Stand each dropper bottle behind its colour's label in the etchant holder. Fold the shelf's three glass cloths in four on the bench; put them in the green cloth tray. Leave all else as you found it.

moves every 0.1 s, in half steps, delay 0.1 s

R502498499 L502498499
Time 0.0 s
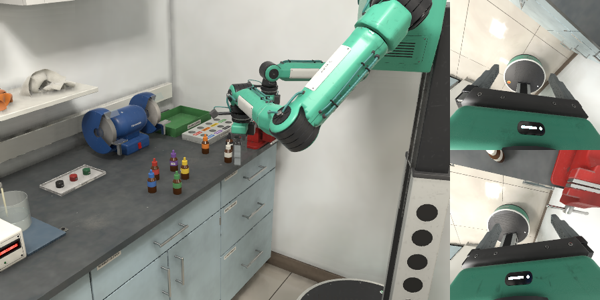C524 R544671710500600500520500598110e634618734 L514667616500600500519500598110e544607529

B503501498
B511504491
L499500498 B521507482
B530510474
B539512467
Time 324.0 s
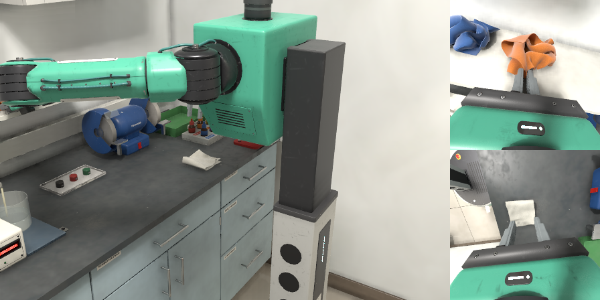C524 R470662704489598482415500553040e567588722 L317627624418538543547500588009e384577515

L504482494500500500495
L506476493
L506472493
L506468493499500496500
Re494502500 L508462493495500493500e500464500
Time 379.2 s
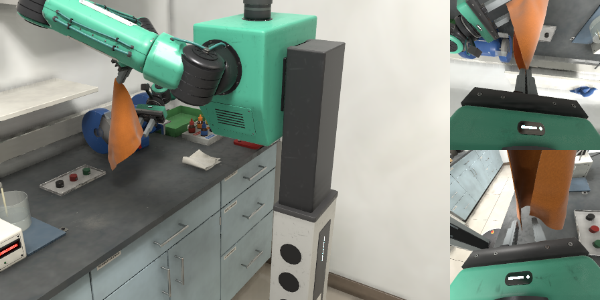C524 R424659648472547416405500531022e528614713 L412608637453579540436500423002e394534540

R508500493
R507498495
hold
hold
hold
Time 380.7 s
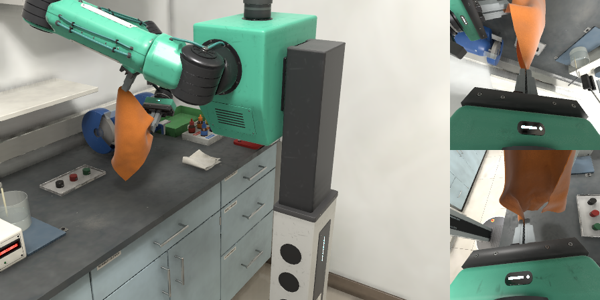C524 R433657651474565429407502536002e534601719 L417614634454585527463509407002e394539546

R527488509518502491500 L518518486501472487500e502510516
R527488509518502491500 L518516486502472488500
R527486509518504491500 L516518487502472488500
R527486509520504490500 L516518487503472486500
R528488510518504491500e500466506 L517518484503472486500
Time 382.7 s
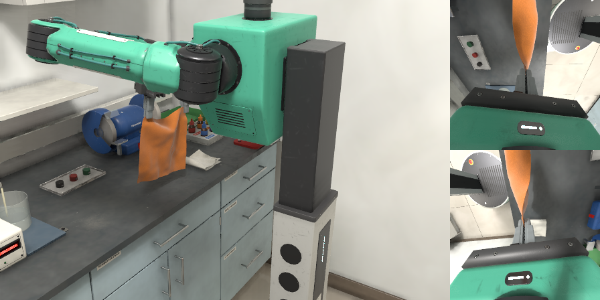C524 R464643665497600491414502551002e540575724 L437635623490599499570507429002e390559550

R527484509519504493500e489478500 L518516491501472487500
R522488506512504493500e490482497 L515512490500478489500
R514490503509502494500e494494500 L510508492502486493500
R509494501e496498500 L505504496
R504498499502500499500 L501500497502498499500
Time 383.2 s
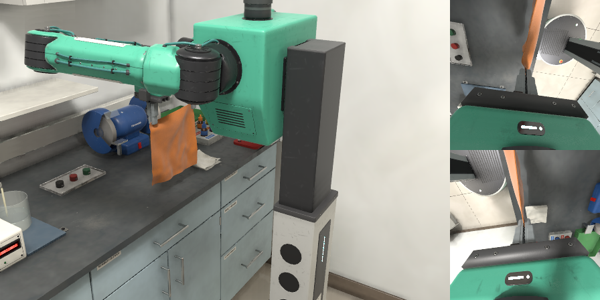C524 R470640668503600506415500553002e539571724 L441639621500600500584500446002e389565548

R501498497 L501498497
hold
hold
hold
hold
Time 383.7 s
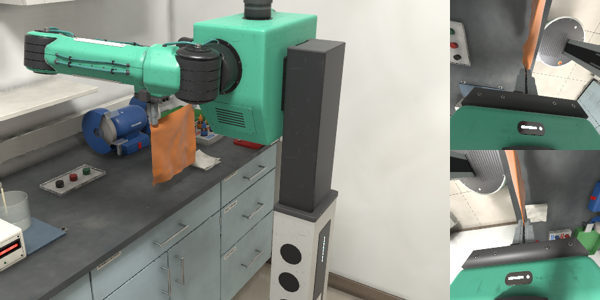C524 R470640669504600506415500553002e539571724 L441640621500600500585500447002e389565547

hold
L504498499
hold
L501498497
hold
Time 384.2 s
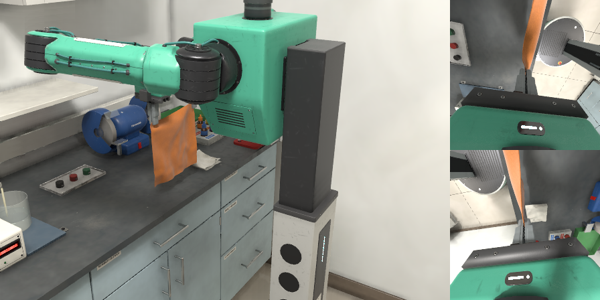C524 R470640669504600506415500553002e538571724 L441640622500600500585500447002e389565548

hold
hold
hold
R503508497 L502508495504500499500
R507518495 L504520494509500494500
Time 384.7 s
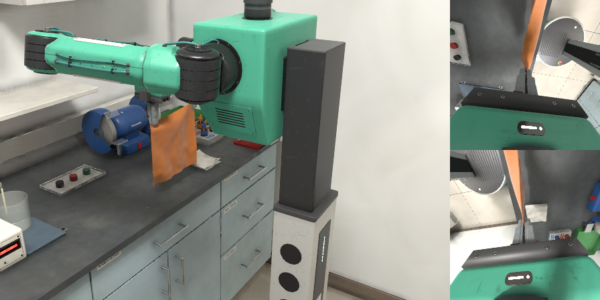C524 R470640669504600506415500553002e539571724 L441640621500600500585500447002e389565548

R509528494 L507530491512500491500
R509534494 L506534489515500490500
R509538494 L507538491517500489500
R509538496 L505538491518500491500
R504538499 L500538496516498491500
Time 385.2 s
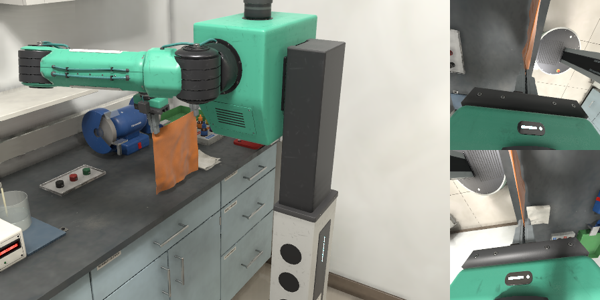C524 R472648668504600506415500553002e539575724 L442648620508599512585500447002e387574539

R497540503 L496538500513500490500
R481544512 L482544509509500494500
R467548520 L466550518e501524497
R461550526e469518493 L458552523
R459550527e469518493 L456550526
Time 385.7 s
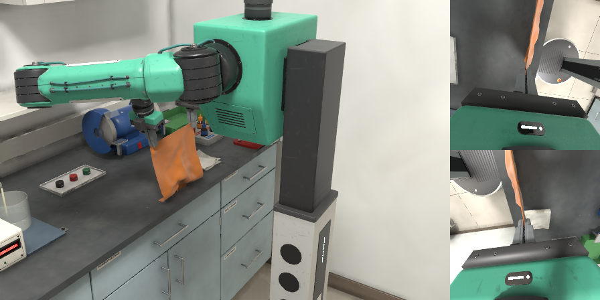C524 R469661671504600506415500553002e536581723 L439660622514597522585500447002e386583533

R458548525e469518493 L458550525
R460548524 L458548525
R458548525 L458548523
R456548526 L456548526
R456548526 L456548526
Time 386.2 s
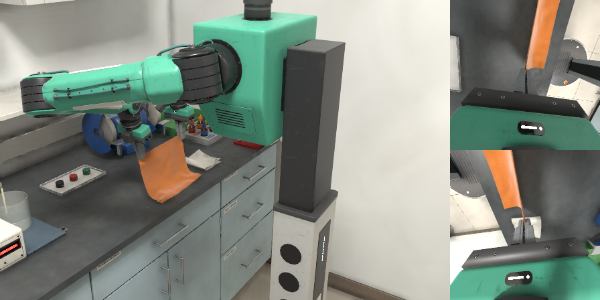C524 R457676678504600506415500553002e528587721 L427675630514597522585500447002e388591536

R457546528 L455546527
R456542526 L455542527
R456536526 L455536528e512520525
R456532526 L455532528e513518527
R455528528 L455528528e514518529
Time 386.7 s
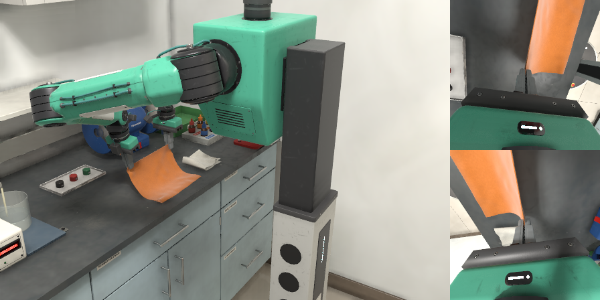C524 R445689686504600506415500553002e519594717 L414688637514597521585499447002e391598542

R454526529 L455526527
R455524527 L455524527
R455524527e456516476 L453524527
R455522527e458514476 L457524528503500501500
R465518520 L465518520
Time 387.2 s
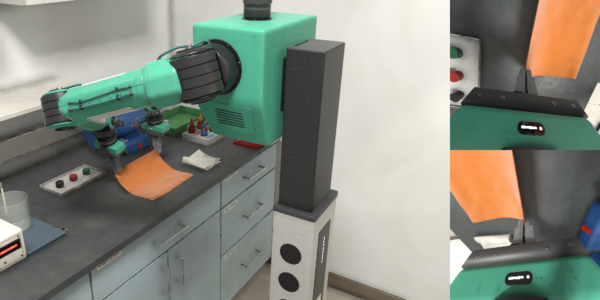C524 R432697695504600506415500553002e509598712 L401696646514597521585499447002e395604549

R479512513 L477512513
R489504504 L490504506
R498498501
L501496497
hold
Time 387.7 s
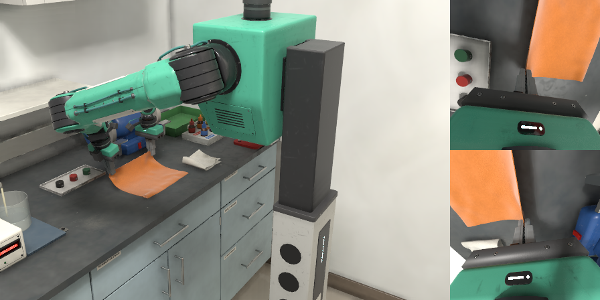C524 R426700698504600507415500553002e505601709 L395700649514597522585500447002e397607553

hold
hold
hold
R502498499
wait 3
R509482494 L508484493
R515464490 L515466488
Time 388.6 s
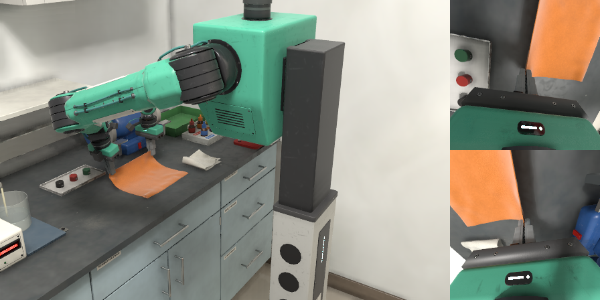C524 R426700698504600507415500553002e505601709 L395699649514597522585500447002e397607553

R524450484 L523450482
R529440480 L529442480e481462484
R531436479 L531438479
R534440478e524466518 L532440477
R538446476e524468516 L537446474
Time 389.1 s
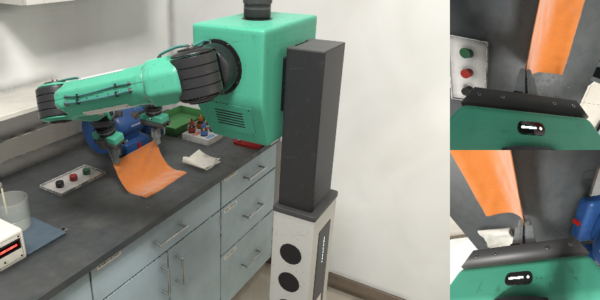C524 R433685694503600507415499553002e512593714 L402685645513597523585501447002e392598547

R541450473 L542450470
R546454471 L545456467
R549456467 L549460466
R553462466 L551462465497500499500
R553466466 L552466464
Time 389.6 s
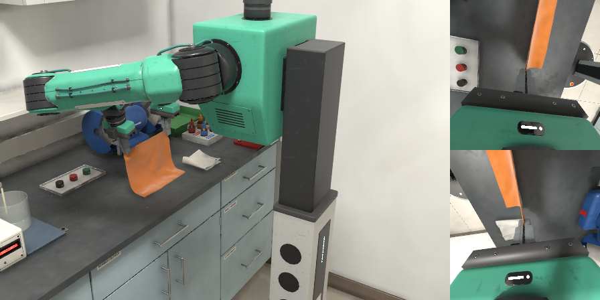C524 R445672686503600507415499553002e521586719 L414672637513596523585501447002e388590539

R555472465 L554474463e494484485
R559480464e527488509 L556480463e496484489
R560488461 L559486459
R558492462 L557492460
R558502462 L555504461
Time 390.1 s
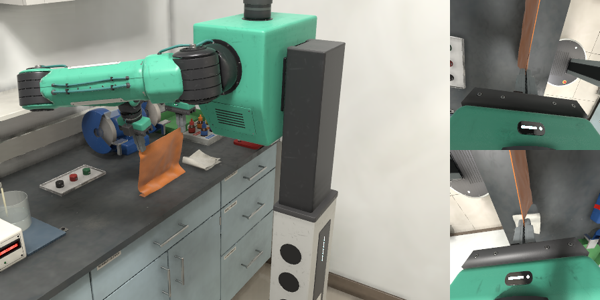C524 R461667676503600507415499553002e531583722 L430666627514597522585500447002e387586535

R555510465 L554512463
R553518466 L552518464
R551524467 L551526465e503516501
R548530470 L548532468e503520503
R543536472 L542534470
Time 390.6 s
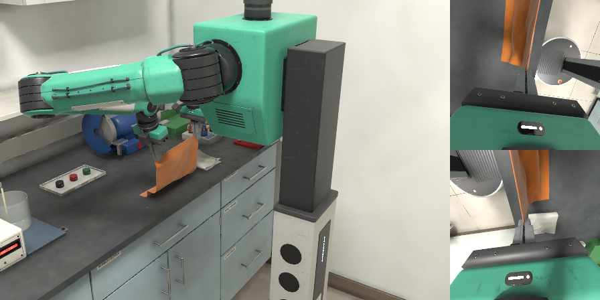C524 R475671667504600506415500553002e537586723 L445671618514597522585500447002e387589534

R536538477e503520497 L535538473
R531540479e501518497 L530542477
R529544480e500524496 L529544480
R528544483e500526496 L527542481
R522534485 L519534484
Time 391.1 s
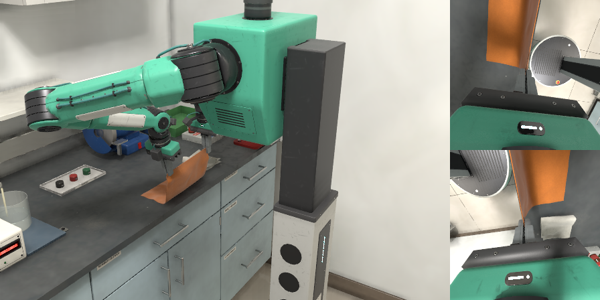C524 R484683661504600506415500553002e539592722 L454683613514597522585500447002e389598534

R515522490 L513524489
R509510494 L506512493
hold
hold
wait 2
R490500506500502500500 L489498504506500498500
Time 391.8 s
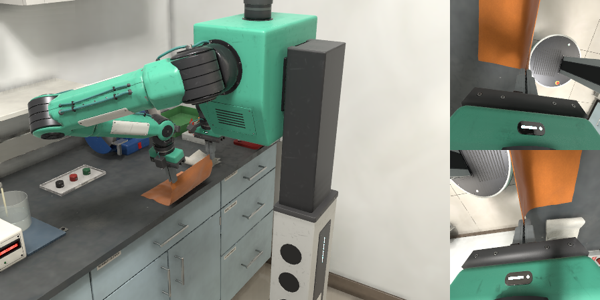C524 R487687660504600506415500553002e539595721 L457687611514597522585500447002e391603534

R478500515 L480498514514500492500
R466502522 L468502521521500487500
R459506527 L461504526524500484500
R457512528 L457510528515500490500
R459518527 L455516527
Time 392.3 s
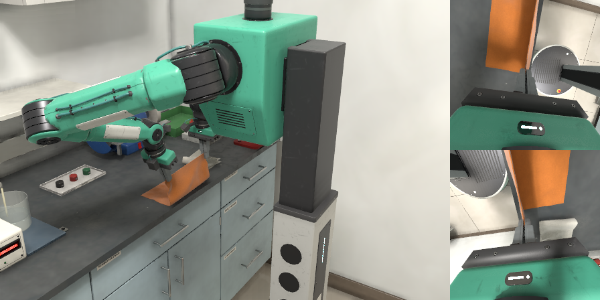C524 R480688665504600506415500553002e537595721 L451688616522591535585499447002e390604526

R461524526 L456522526503498501500
R464526523e472504494 L460526524e502500516
R467528520 L463528521e502498521
R471530518 L466528518
R472530517 L471532518
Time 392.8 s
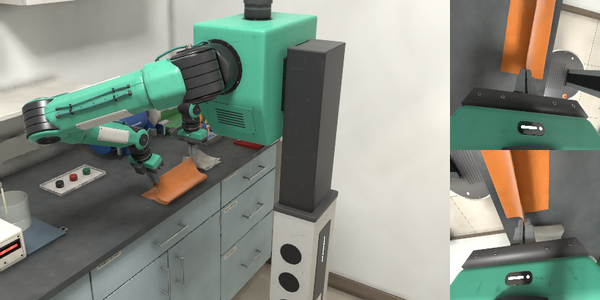C524 R469695672504600506416500554002e530596719 L439694623523590537585500447002e390603528

R474530515 L472532517
R477530513 L475530514
R481528512 L478526511
R485524510 L482524509
R486522508 L484524509
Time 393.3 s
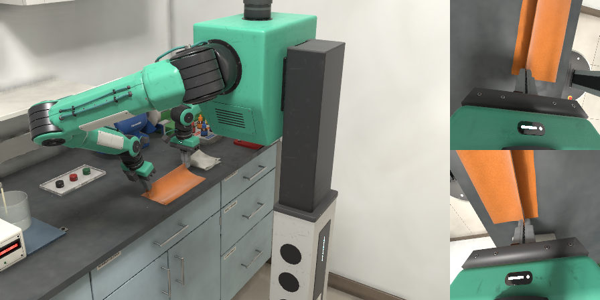C524 R462704676504600506415500553002e526601717 L432703627523590537585500447002e392607532

R489518504 L487520505
R493512503 L493512503
hold
R500498500
hold
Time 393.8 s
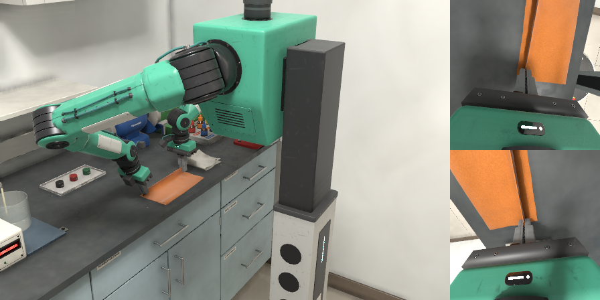C524 R459709678504600506416500553002e523603716 L429708629523590537585500447002e393609534

L499498498
R502498499500500500540 L499498498500500500540
hold
R499496498 L500496500
hold
hold
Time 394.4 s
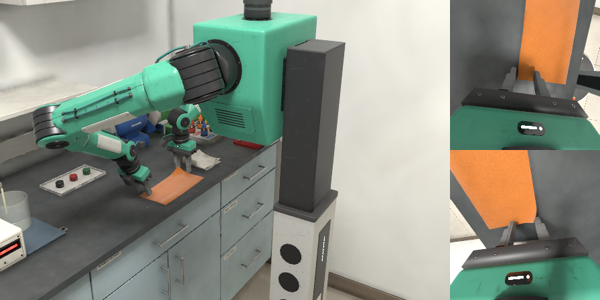C524 R459708678504600506416500553042e523603716 L429708629523590537585500447042e393609534

hold
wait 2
R502494499 L501488497
R502490499 L500476496
R502484499 L502468495e492480497
R502482499 L506466493500496500500e491476499
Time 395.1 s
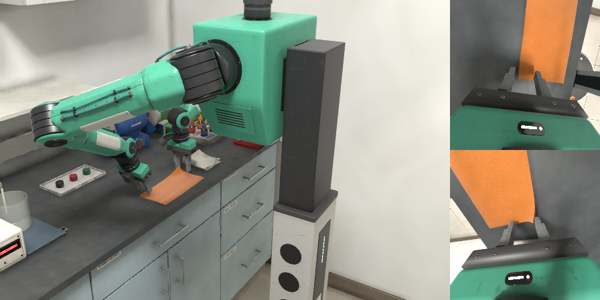C524 R459707678504600506415500553042e524602716 L428705629523590537585500447042e392608533

R502480499 L506476493496486500500e496488500
R502480499 L505488496490476497500
R502480499 L505492496490470497500
R503480503 L505494496490470497500
R509476507498500501500 L505494496490470497500
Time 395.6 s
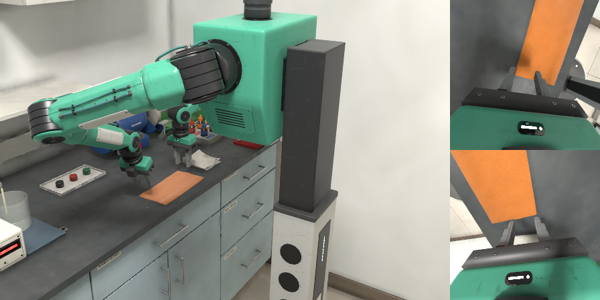C524 R459702679504600506416500554042e525600717 L429700628517592535594496465042e391605532

R513470510495500504500 L507494495493470498500
R516468513495500504500e529478512 L509494494491470499500
R519468514495500504500e529474512 L507494495490470497500
R517468515493500505500 L507494495490470497500
R517468517493500503500 L508494493490470497503
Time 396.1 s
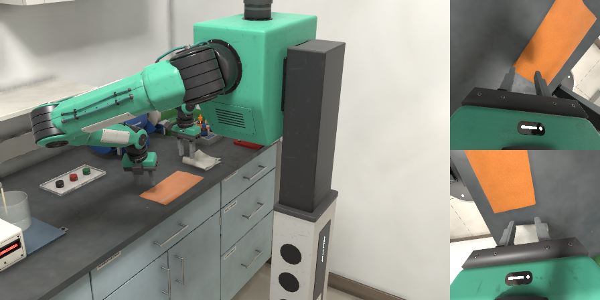C524 R463694682500600502416499553042e533594720 L431699627510595531599492494042e392608533

R517466517494500502500 L507494495491470499500
R517466515495500504500 L507496495491470499500
R517468515495500504500 L509494494490470497500e504506511
R517468517494500502500 L508492493492470497500e504504511
R517468515493500503500 L508494493490470497500
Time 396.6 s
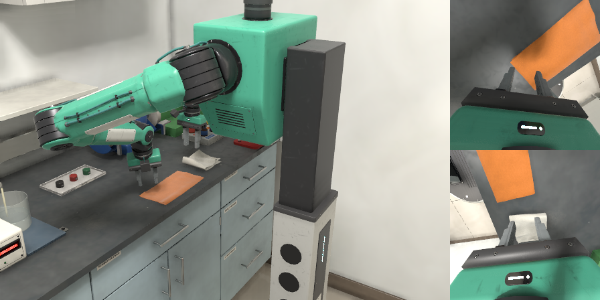C524 R468685688497600496416500554042e544589723 L433697627504597524597490524045e394611535

R517468515493500505500 L508496493490470497500
R517466515495500504500 L509494494491470499500
R519466514495500504500 L509492494491470499500
R517468515495500504500 L508494493490470497500
R517468517494500502500 L508496493492470497500
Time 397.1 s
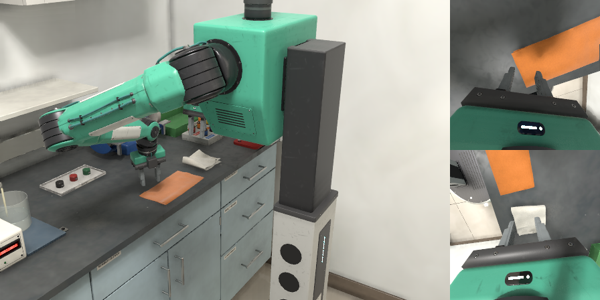C524 R472677693493599490416499554042e556584724 L435696625500599516585492552045e395613538

R517466515493500503500 L509494494492470497500
R517466515493500505500 L508494493490470497500e504502516
R517468515495500504500 L508494493490470497500
R519468514494500502500 L509492494491472499500
R519466514494500502500 L509494494491470499500
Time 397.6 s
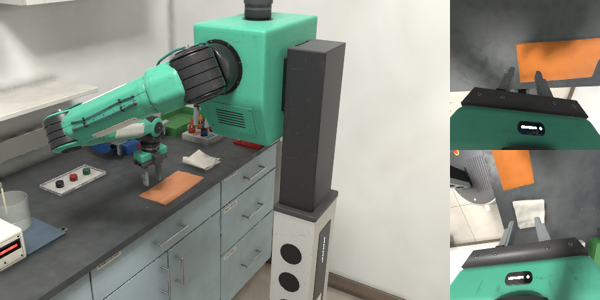C524 R477668698490598484416500553042e567580723 L437695624499600507566495575045e397615540

R517468515495500504500 L508494493490470497500
R513474510495500504500 L508496493493478498500
R509482507 L505496496496486500500
L503496497497492499500
R502496499
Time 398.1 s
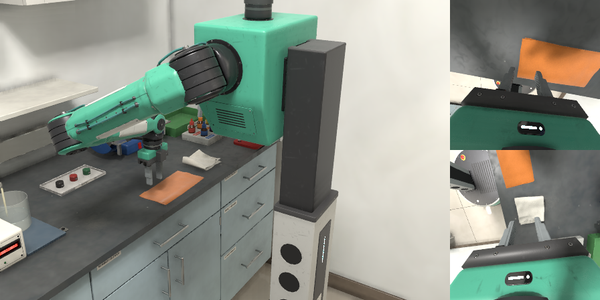C524 R480662701487597480416499554042e575578721 L438694623500600500549500587045e399618543

hold
hold
L499510498
L499520498502502499500
L502530499
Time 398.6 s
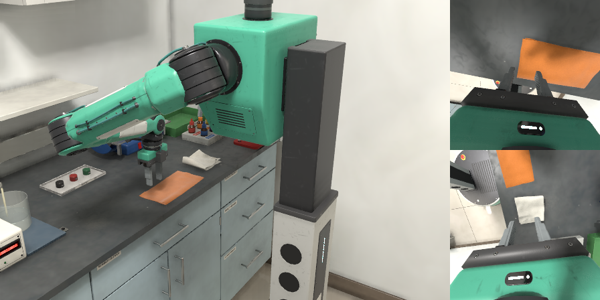C524 R481661701487597480416500554042e575578721 L438696623500600500548500587045e399618543

L502538499504500499500
L502540499e509514501
L500538500
L502532499502502499500
L502528499
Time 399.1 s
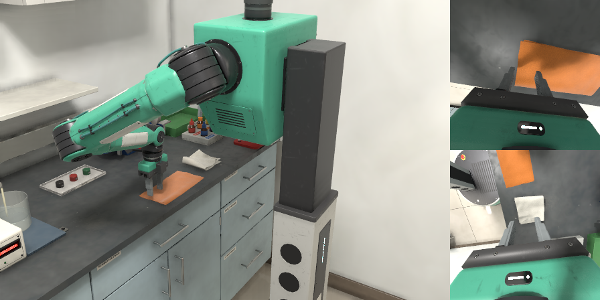C524 R480661701487597480416500554042e575578721 L439706624501600501549498587045e401622543

L499522498502500499500
L501518497
L501512497
L501506497
L499502498
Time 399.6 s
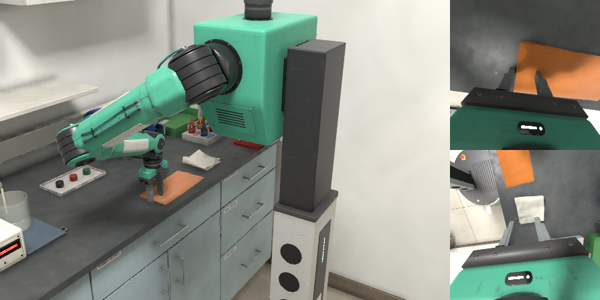C524 R480662701487597480416500554042e575578721 L439712624502600502549497587045e403626542

hold
hold
L502502499500500500496
L503500501500500500491
L503500503
L503502503500500500493
